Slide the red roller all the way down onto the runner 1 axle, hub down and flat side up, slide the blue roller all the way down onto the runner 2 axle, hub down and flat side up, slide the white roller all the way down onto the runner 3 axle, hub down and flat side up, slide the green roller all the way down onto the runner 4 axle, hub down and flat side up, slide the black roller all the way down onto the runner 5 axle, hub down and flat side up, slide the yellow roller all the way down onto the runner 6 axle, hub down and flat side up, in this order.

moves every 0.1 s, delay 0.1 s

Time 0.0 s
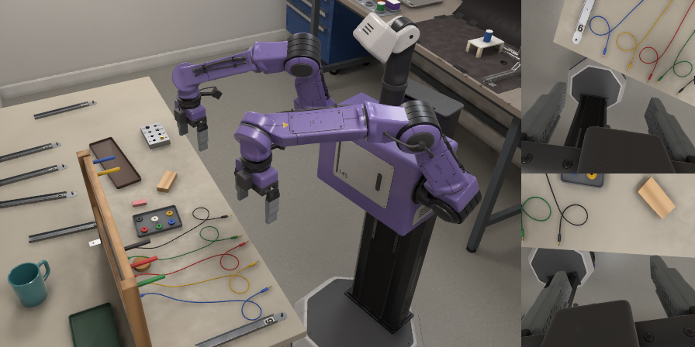C539 R448734575500600500436500577094e525653556 L497712478500600500436500576094e581656481

hold
L506495497500503500500
L516487492500508500500
L531479484500515500500
L547475477500521500500
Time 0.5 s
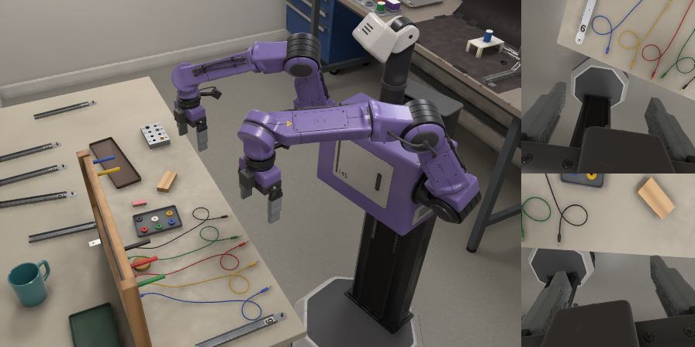C539 R448734575500600500436500577094e525653556 L500710476500600500440500580094e583655480

L557476473500525500500e555487465
L562478471500527500500e559498448
L563479469500527499500e558512436
L562479468500527499500e554523434
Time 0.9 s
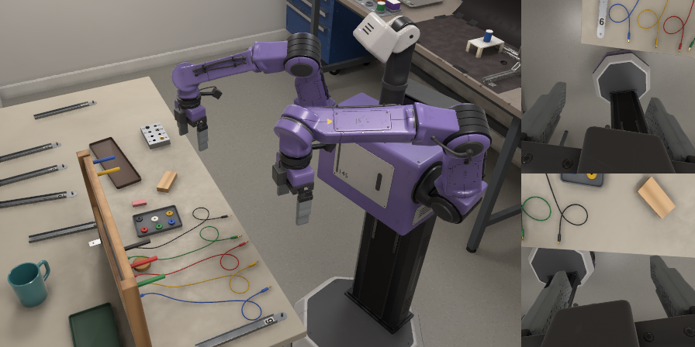C539 R448734575500600500436500577094e525653556 L520701467499600500467500594094e601651469

L558478470500525499500e547527444
L552478473500523499500e539526458
L541479479500519499500e529519475
L529481485500515499500
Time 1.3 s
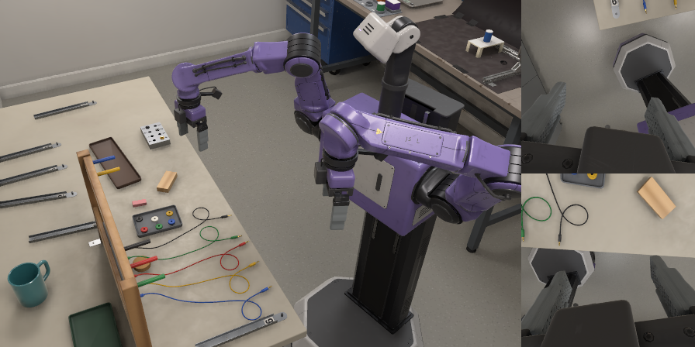C539 R448734574500600500436500577094e525653556 L540694456499600500497500600094e619659448

L517486491500509499500
hold
hold
hold
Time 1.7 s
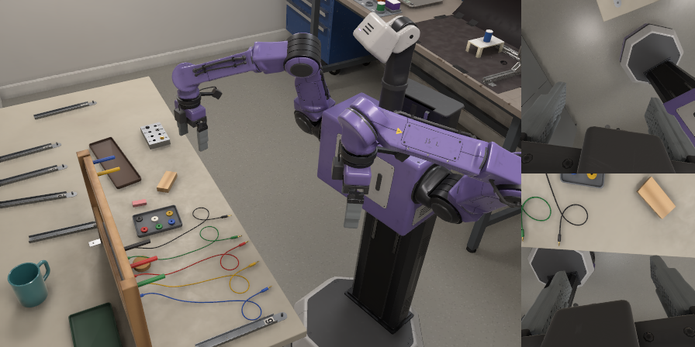C539 R448734575500600500436500577094e525653556 L546689453499600500508500600094e625662445

hold
B497500496
B488500485
B475501470
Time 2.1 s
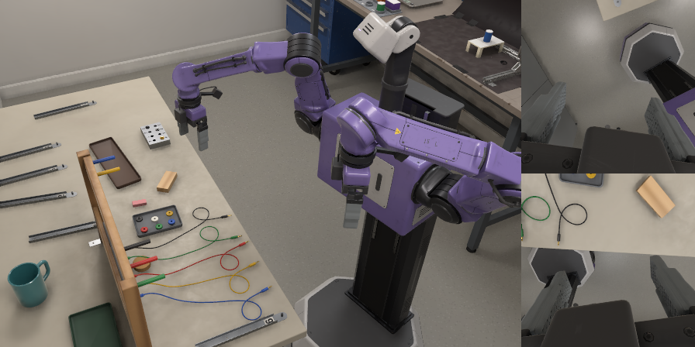C539 R449734577500600501437500578094e527653558 L545690454500600501510499600094e625662446

R503499504 L503498505499501500500 B463501456
R504498506 L504497506 B453502445
L503498504 B445503436
R502499502 B440504429
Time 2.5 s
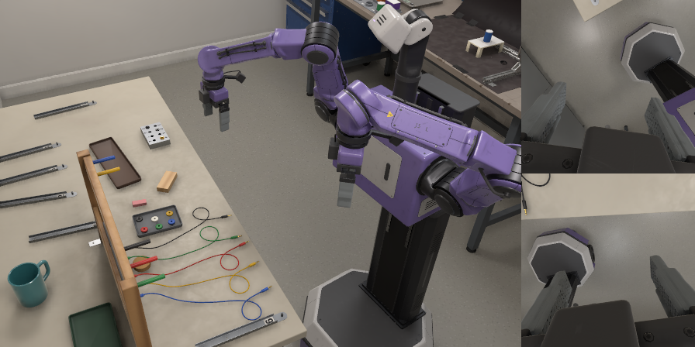C539 R471734612500600500450500587094e545653579 L547689475500600500526500597094e623661454

B438504427
B438504428
B440504431
B446503437
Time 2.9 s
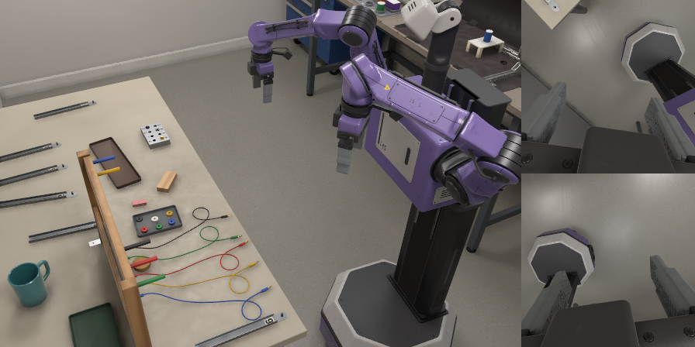C539 R505734648500600500467500595094e566653599 L552689499500600500544500590094e623661462

B454503446
B463502458
B475501472
R497500497 B488501488
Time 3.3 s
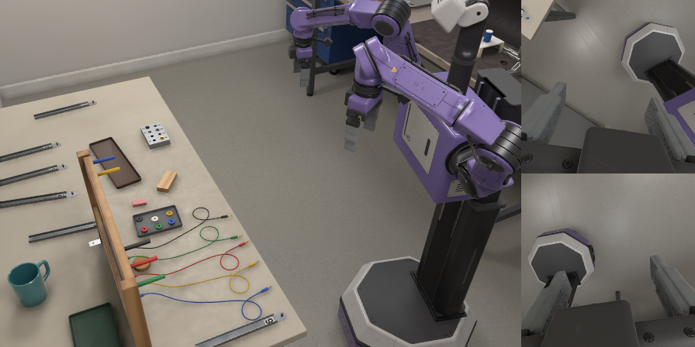C539 R538734672500600500483500599094e595653616 L562689518500600500558501582094e625661471

R496500497 L497501497 B499501495
R495501497 B508500493
B515500486
B522500478
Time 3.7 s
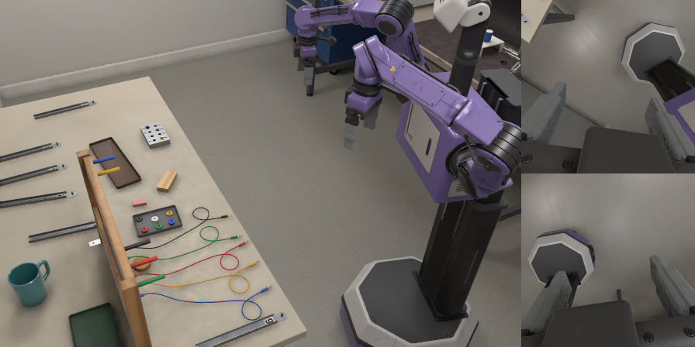C539 R537734673500600500485500599094e593653616 L558689518500600500559500580094e621661471

R500501502 L499500502 B528500472
B534499465
B540499459
L498501501 B546498455
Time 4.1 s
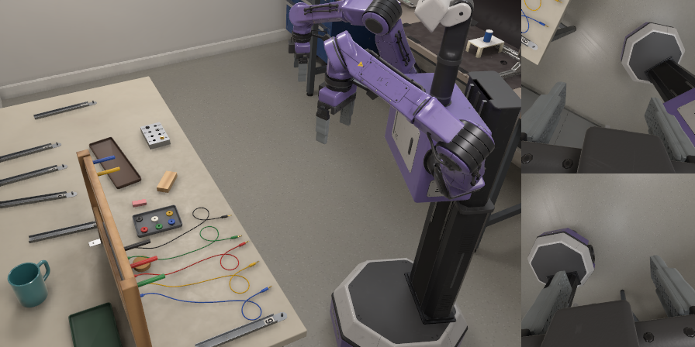C539 R534734680500600500493500600094e586653619 L542689524500600500566500576094e604661471

B551498451
B556497447
B561497443
R500501501 B564496439
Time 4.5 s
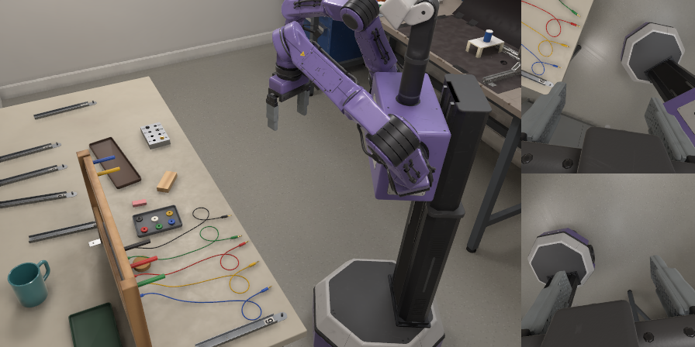C539 R527734696500600500510500599094e567653628 L508689541500600500577500563094e557661480

B567496436
B570496435
R500500502 B572495434
B572495431
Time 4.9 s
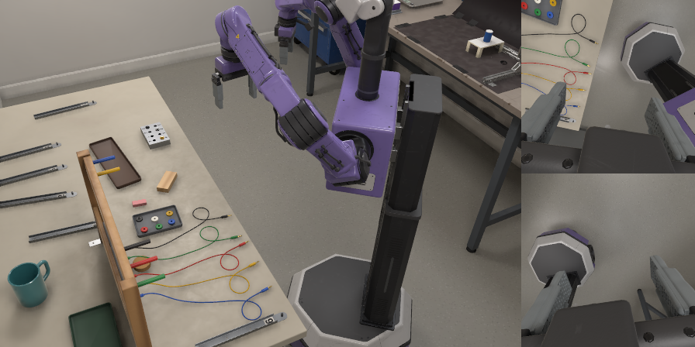C539 R523734716500600500529500596094e548653641 L474689568500600500588500547094e510661498

L500500502 B573495432
B573495433
B573495433
B571495435
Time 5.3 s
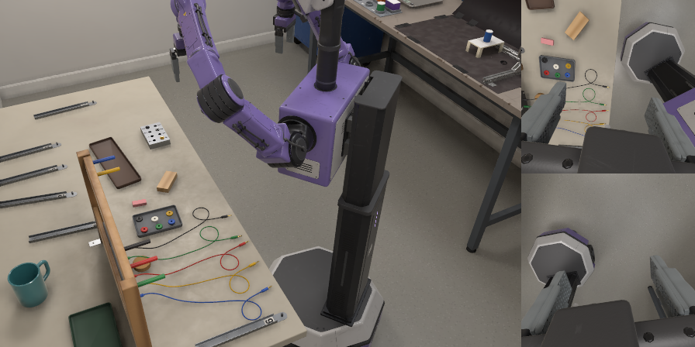C539 R522734735500600500546500589094e536653654 L447689598500600500595500530094e476661518

B569495437
B567496439
B564496443
B559496446
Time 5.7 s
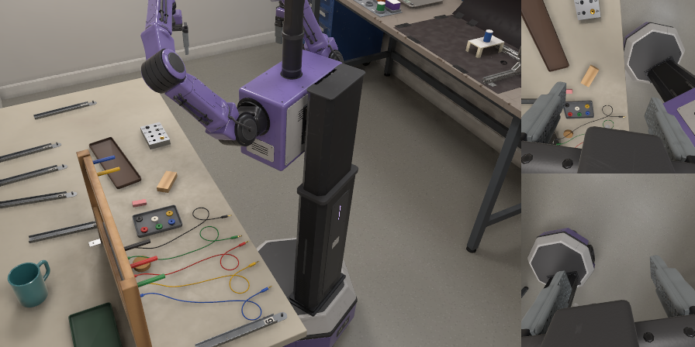C539 R525734755500600500562500578094e523653673 L425689635500600500599500511094e438661552

B555497450
B550497456
B545498459
L501499498 B539498464
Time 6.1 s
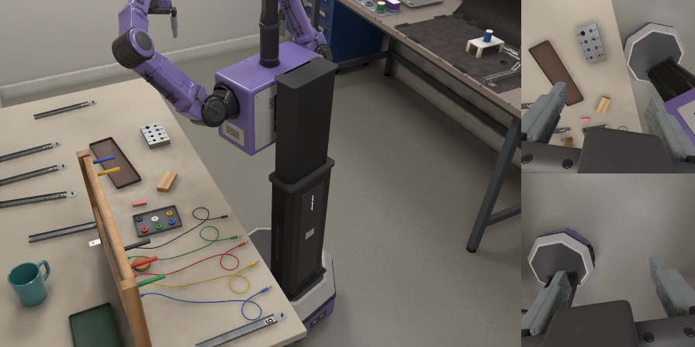C539 R531734771500600500574500567094e515653693 L413689669500600500600500495094e408661590

B533498470
B526498476
R500499498 B520499484
R499499498 L501499497 B513499490
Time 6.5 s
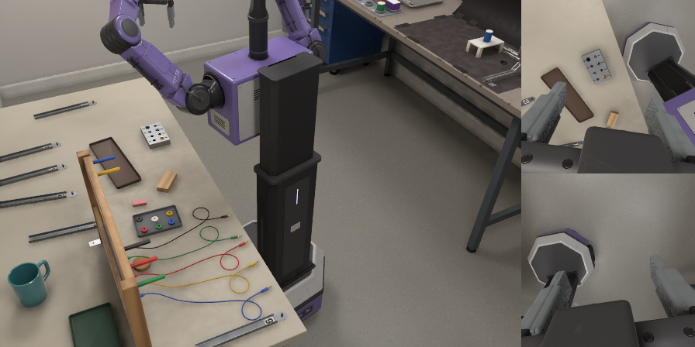C539 R535734778500600500579500561094e513653700 L409689685500600500599500487094e399661605

B506499495
B501499500
L501499498 B500499505
B500499512
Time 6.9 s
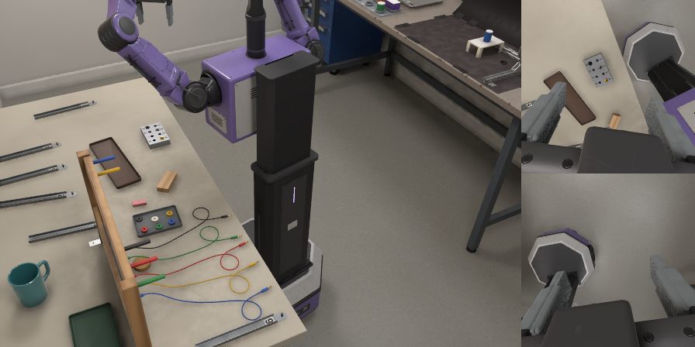C539 R533734779500600500579500561094e511653703 L408689687500600500599500487094e396661609

B500499519
B500499527
R499500500 B500499534
L500500498 B500499540
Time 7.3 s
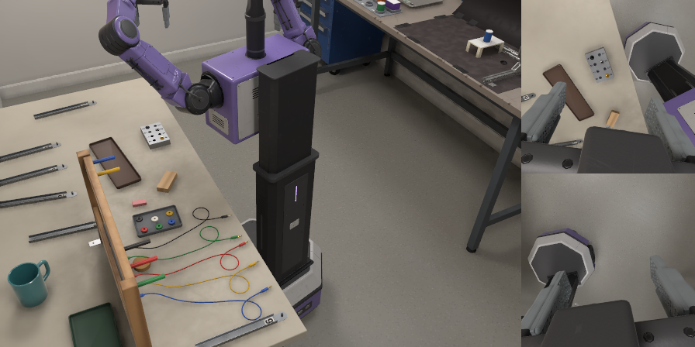C539 R522734782500600500574500567094e506653703 L404689679500600500600500495094e399661600

L500500498500499500500 B500499546
R499500500 B500499552
B500499558
B500499562
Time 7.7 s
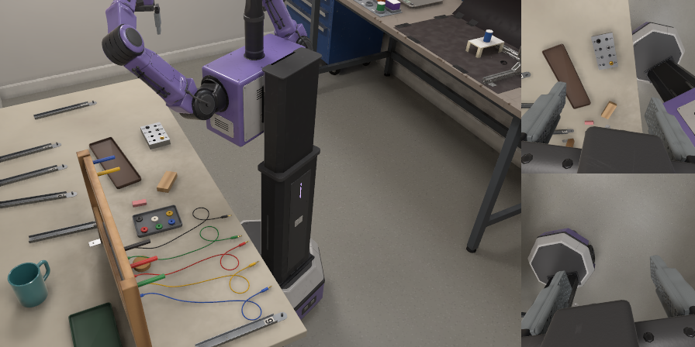C539 R499734783500600500563500578094e495653703 L399689663500600500599500511094e406661584

B500499567
R500499499 B501499571
B501499574
B501499578
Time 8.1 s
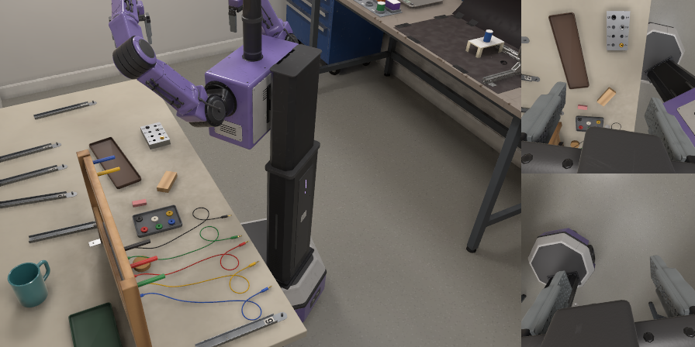C539 R469734778500600500546500589094e482653700 L395689641500600500595500532094e419661565

L500500499 B501499581
B501499583
B501499584
R500500500 B501499585
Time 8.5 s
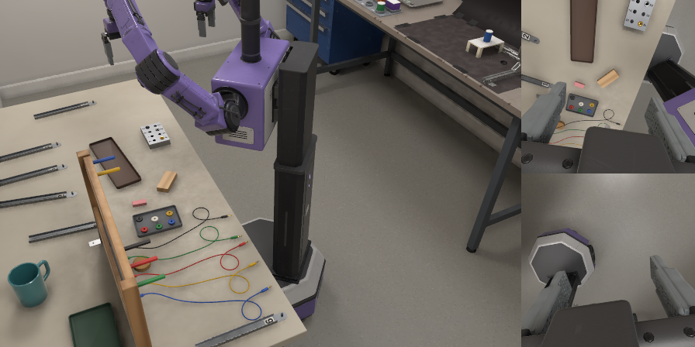C539 R435734765500600500522500597094e467653692 L398689614500600500584500554094e439661546

R500500500 B501499585
B501499585
B501499585
B501499584
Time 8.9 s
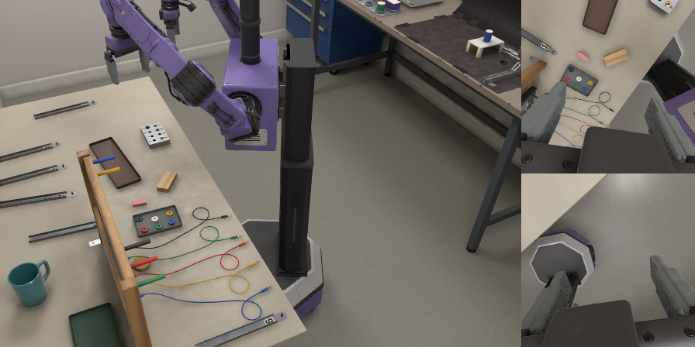C539 R404734744500600500497500600094e454653681 L407689588500600500568500574094e464661533

B501499582
B501498579
B501498576
B502498572
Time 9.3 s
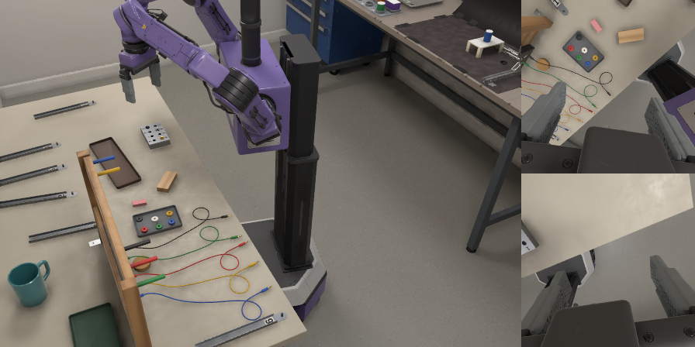C539 R381734717500600500473500596094e444653668 L421689566500600500548500588094e490661527

B502498569
B502498566
B501498561
B501498555
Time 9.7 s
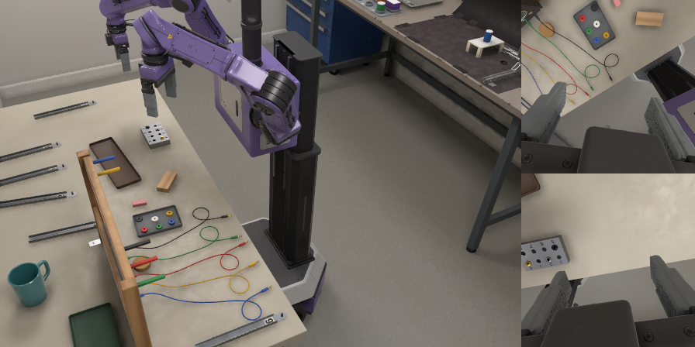C539 R368734691500600500455500589094e439653656 L436689551500600500530500595094e512661526

R501500501 L500499501 B501498549
B501498543
B501498538
R500500501 B501498531
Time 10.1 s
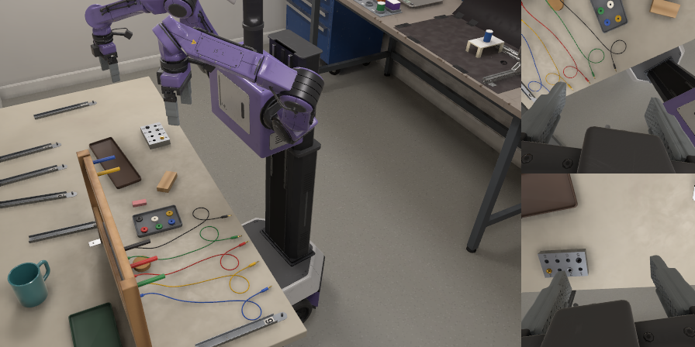C539 R362734673500600500443500582094e437653647 L448689543500600500517500599094e526661528

B501498525
B501498518
R500500501 L499500501 B500498512
R500500502
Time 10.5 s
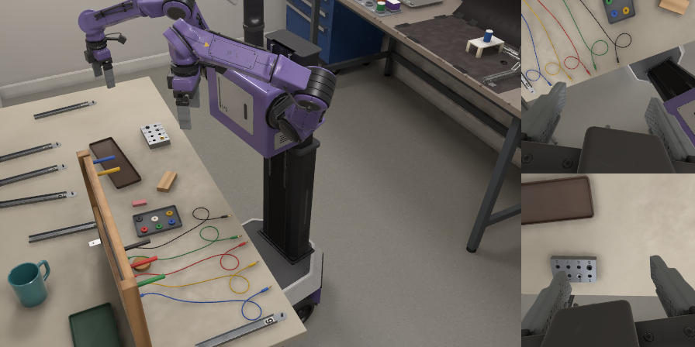C539 R360734664500600500438500579094e436653643 L454689540500600500511500599094e532661530

hold
R500500501
hold
hold
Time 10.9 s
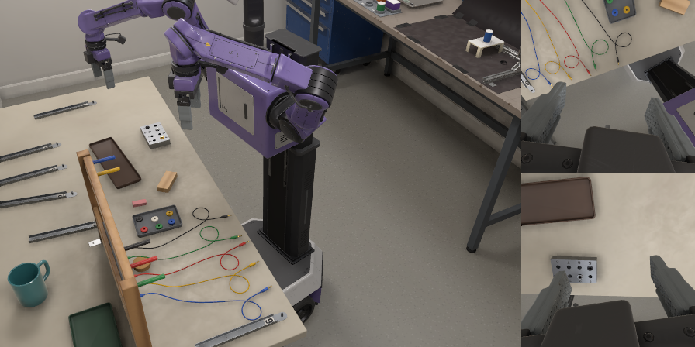C539 R360734665500600500438500579094e436653643 L454689540500600500511500599094e532661530

hold
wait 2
R500501500 B500500500
R502503497501498498500
R506509493504496495500e496502498
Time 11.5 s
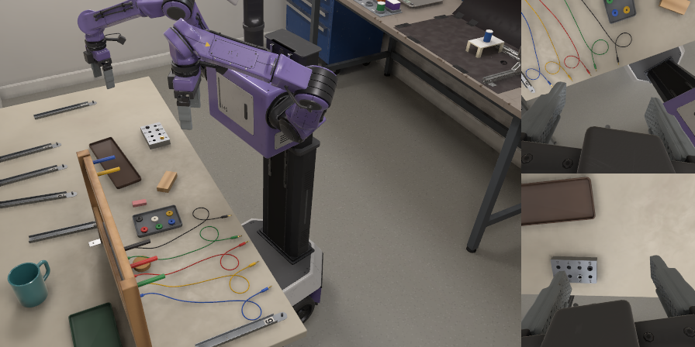C539 R360734665500600500438500579094e436653643 L453689540500600500511500599094e532661530

R511515488507492491500e494503496
R516522483509489487500e491505495
R520526479512485483500e488507493
R524530476515481481500e485509491
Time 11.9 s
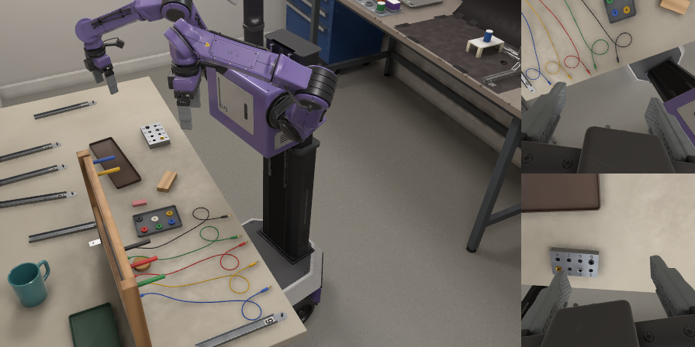C539 R364740660512599509430502572094e433654641 L454689540500600500511500599094e532661530

R527532474518477480500e484511489
R530532473520474479500e483513488
R530530472521471480500e482515488
R529528470522468481500e481516488
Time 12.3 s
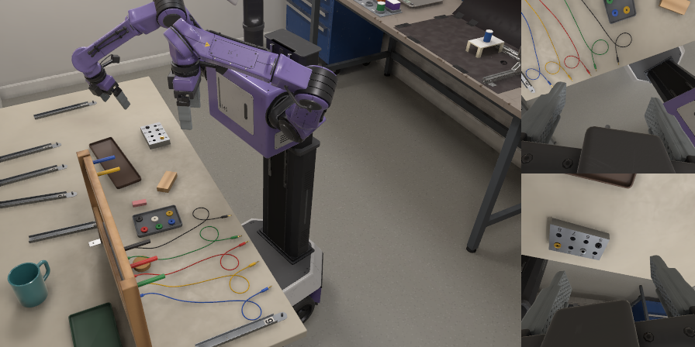C539 R374751651529588538414507550094e428659637 L453689540500600500511500599094e532661530

R526526466521465484500e481517488
R524524461519463487500e482518488
R522521456516461490500e483518488
R521519450512460494500e484518489
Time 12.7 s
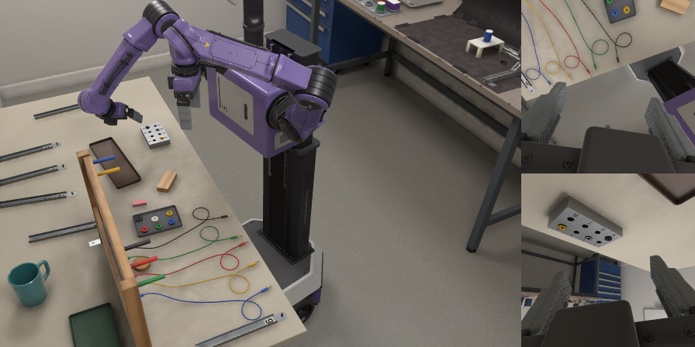C539 R383761638520568570402517511094e421665632 L453689540500600500511500599094e532661530

R520516444507461497500e485518490
R520513439502463500500e486517491
R521509436498465502500e487517492
R522504436494468503500e489515494
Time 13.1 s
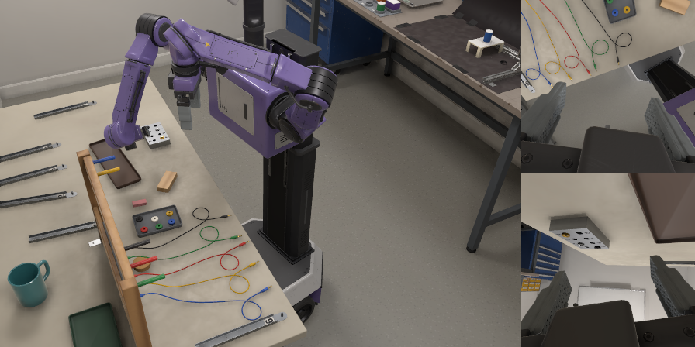C539 R390766618486561578408521466094e416671629 L454689540500600500511500599094e532661530

R523500437490473503500e490514496
R522495441488477504500e491512497
R520492448488481504500e492510497
R517491456488485503500e493508498
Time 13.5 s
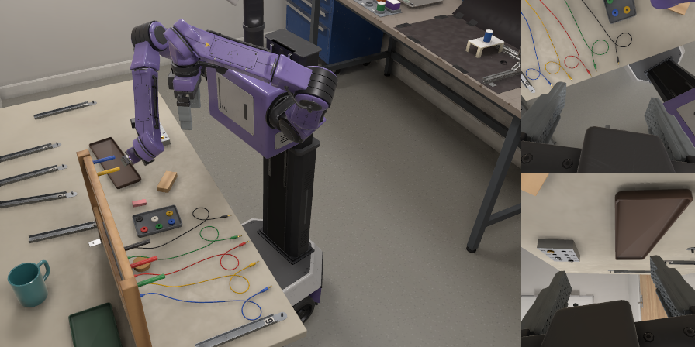C539 R397766598461567563422514438094e414675627 L454689540500600500511500599094e532661530

R514491465490489502500e494507499
R511492474492492501500e495505500
R507495484495495501500e497503500
Re498501500
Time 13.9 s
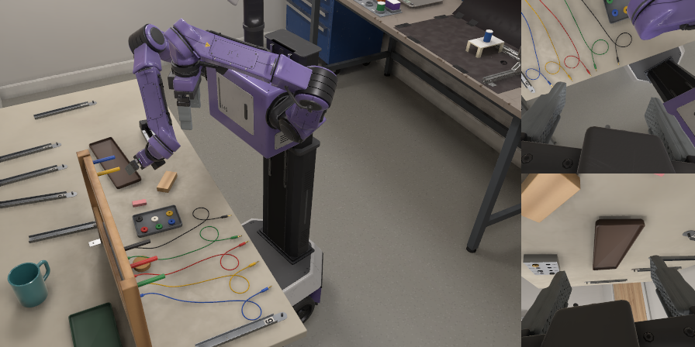C539 R403763584450573547433502426094e412678626 L454689540500600500511500599094e532661530

R501500498
hold
hold
hold
R510503496499495498460
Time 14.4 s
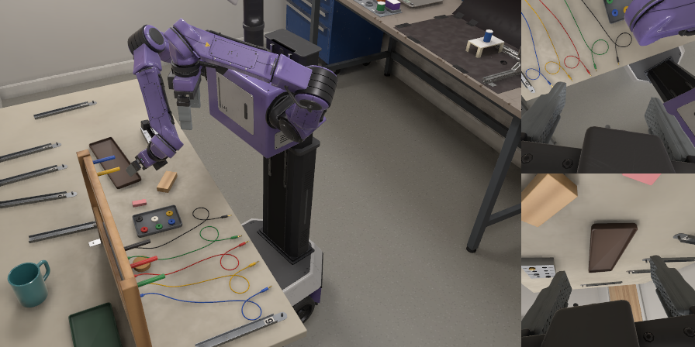C539 R404762582449573545435500424094e411678626 L454689540500600500511500599094e532661530

R521506490498488496460
R532509477498480493460e501510492
R536509465498474492474e501516488
R533509454498471492500e501523484
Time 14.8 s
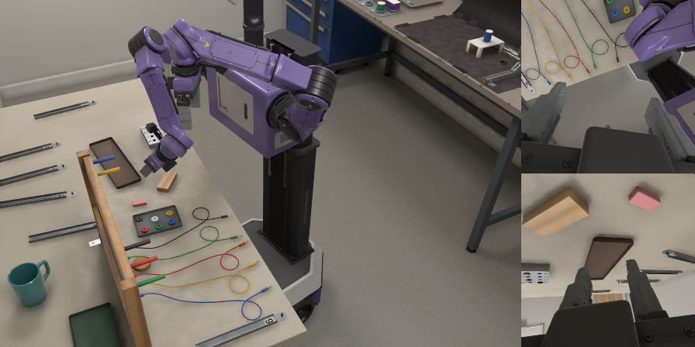C539 R411764577447577535448502415029e412680625 L454689540500600500511500599094e532661530

R525508447498470492500e500527483
R513507442498469494500e497530485
R502507441497469495500e494532488
R490509442497469497500e490535492
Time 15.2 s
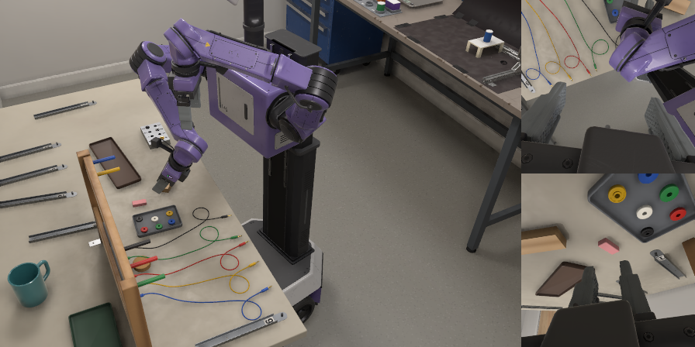C539 R420768555445583510488504401028e412692618 L454689540500600500511500599094e532661530

R480511445497469499500e487535497
R473515454497471500500e484532502
R471517465497474501500e482528506
R474517478497479502500e482522509
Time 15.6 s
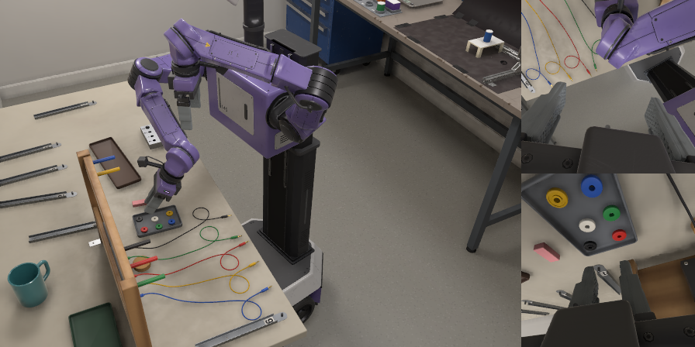C539 R413772539446584491519502402028e409701617 L454689540500600500511500599094e532661530

R480515487498485502500
R488510494499491501500
hold
hold
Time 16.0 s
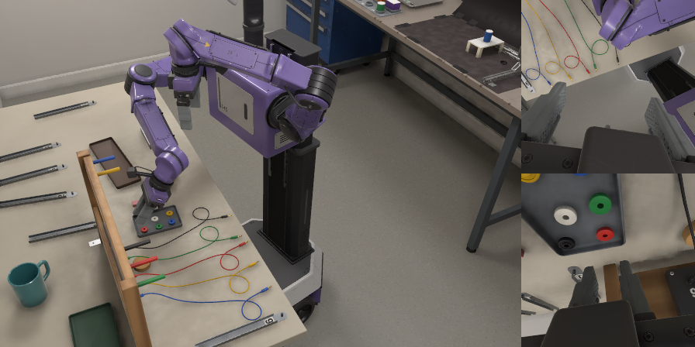C539 R407777534448583480536501407028e404707619 L453689540500600500511500599094e532661530

hold
hold
R500507500499500500481
R501513500
R502517500
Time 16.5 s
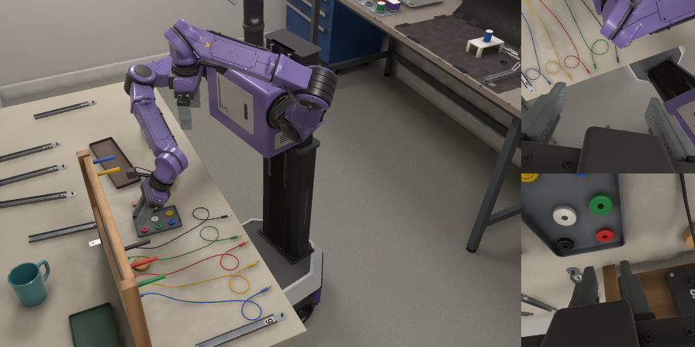C539 R407779534448583479536500407028e404708619 L454689540500600500511500599094e532661530

R502516500
R501513500
R500510500
R500507500
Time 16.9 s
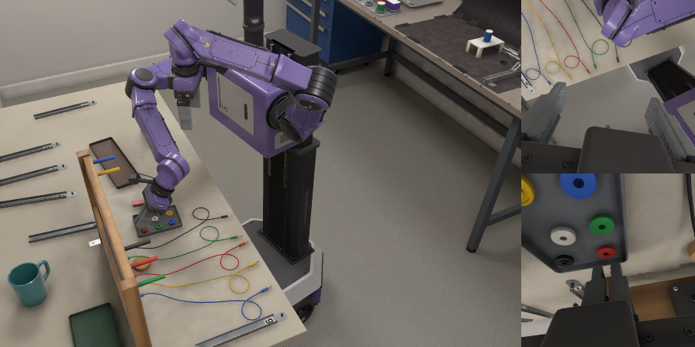C539 R407784534448583479536500407008e404710618 L454689540500600500511500599094e532661530

hold
R500502500e498504502
hold
hold
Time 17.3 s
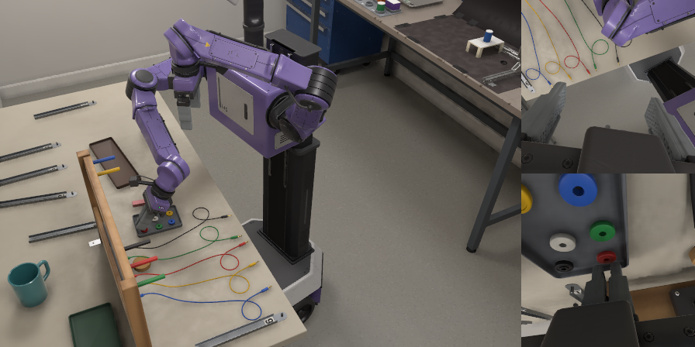C539 R407785534448583479536500407008e404712618 L454689540500600500511500599094e532661530

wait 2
R500501500
R500502500
R500504500
R500504501
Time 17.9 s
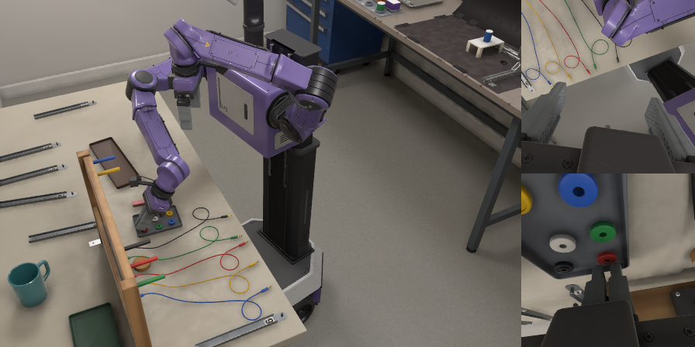C539 R407785534448583479536500407008e404712618 L454689540500600500511500599094e532661530

R500504501
R501505501
R500500500
hold
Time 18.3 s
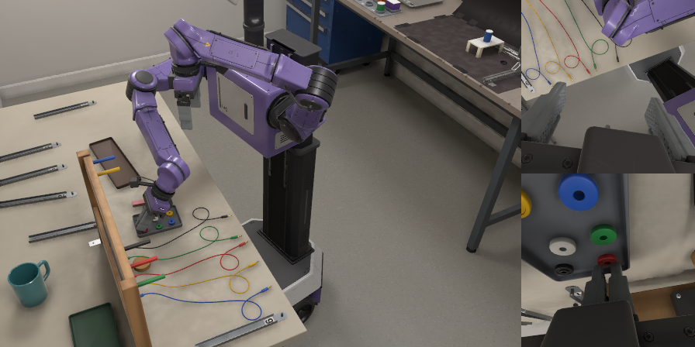C539 R407786534447582479536499407008e404712618 L454689540500600500511500599094e532661530

hold
hold
hold
hold
R500501501
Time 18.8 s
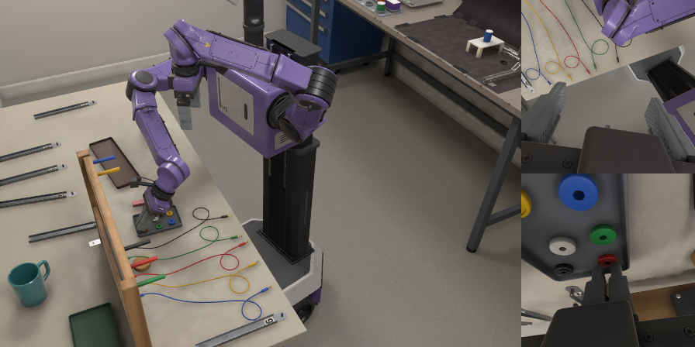C539 R407786534447582479536499407008e404712618 L454689540500600500511500599094e532661530

R500502501
hold
R499502502
R498502503
R497502504
R497502504
hold
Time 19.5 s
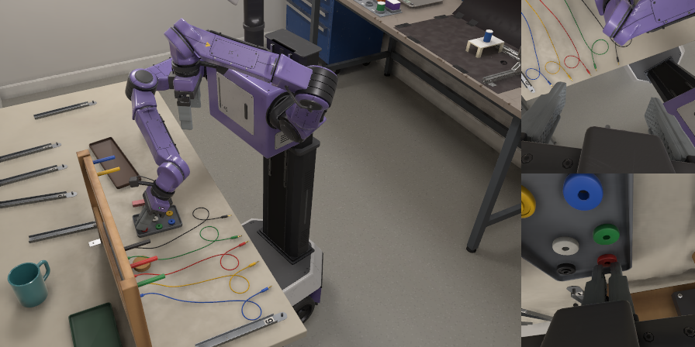C539 R407786535448583479536499407008e404712619 L454689540500600500511500599094e532661530

hold
R499502501
R499500501
R499497501500500500520
R500496500
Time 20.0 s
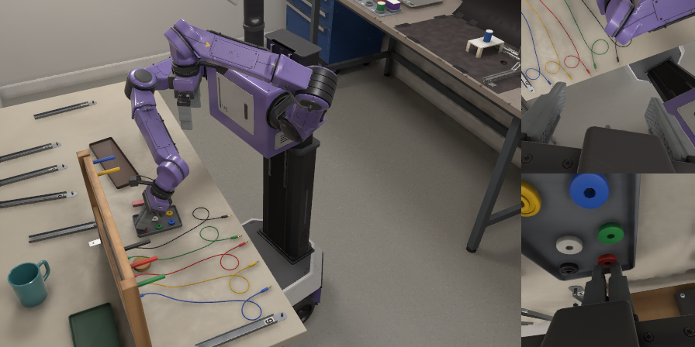C539 R407786536448583479536499407008e403711619 L454689540500600500511500599094e532661530

R501496498
hold
hold
hold
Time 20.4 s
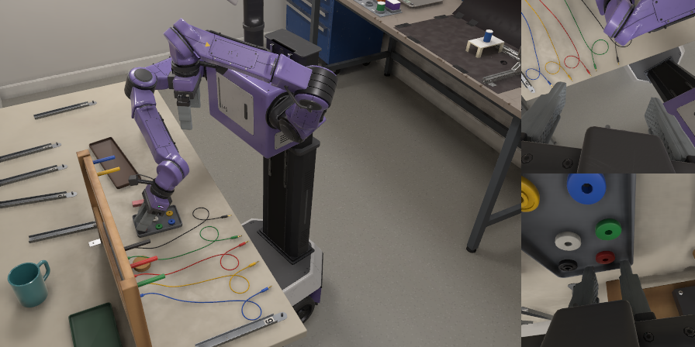C539 R407785535448583479536499407028e403711619 L454689540500600500511500599094e532661530

hold
R500501500
R500503501
R500505501
R500506501
R500505500
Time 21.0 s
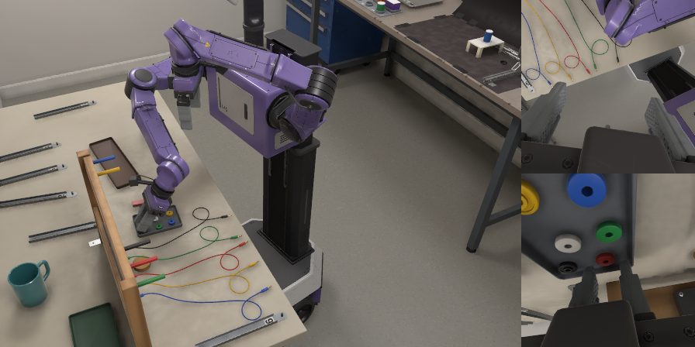C539 R407786535448583479536499407028e403711619 L454689540500600500511500599094e532661530

R500504500
hold
hold
hold
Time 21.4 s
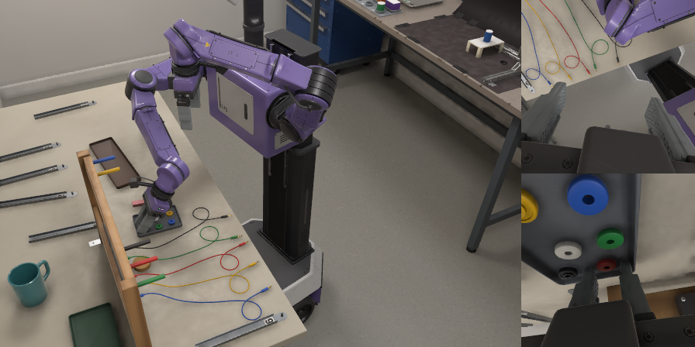C539 R407787535448583479536499407028e404712619 L454689540500600500511500599094e532661530

R500500500500500500485
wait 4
R500500501500500500490
hold
R500500500
hold
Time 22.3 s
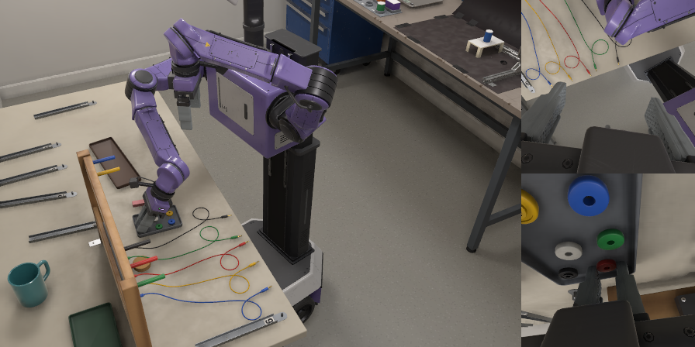C539 R407787535448583479536499407021e404712619 L454689540500600500511500599094e532661530

hold
R500490500e498497502
R500480501e497493503
R497470502500501500500
R493466505
